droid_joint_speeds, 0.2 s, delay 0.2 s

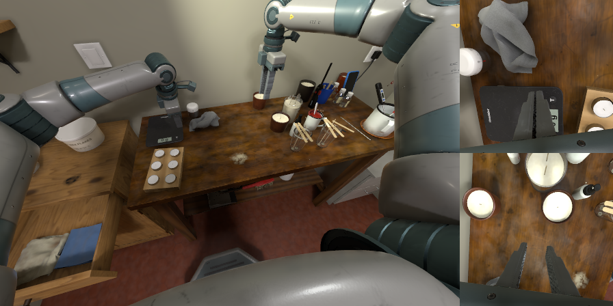R joints 114 39 -113 79 -71 86 -55, 695 -318 325, 0 0 -100, -100 0 0, 36. L joints 89 20 -87 88 77 -89 -18, 707 66 226, 22 3 -97, -97 -8 -22, 2. Torso joints 707. Base. Head -14 50. Camera 131 -20 674, 61 -16 -77, -25 -97 0

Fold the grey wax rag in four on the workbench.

[0.00, 0.00, 0.00, 0.00, 0.00, 0.00, 0.00, 0.72, -0.13, -0.11, -0.04, -0.20, -0.11, 0.13, -0.09, 0.95, 0.000, 0.000, 0.000, 0.00, 0.00, 0.00]
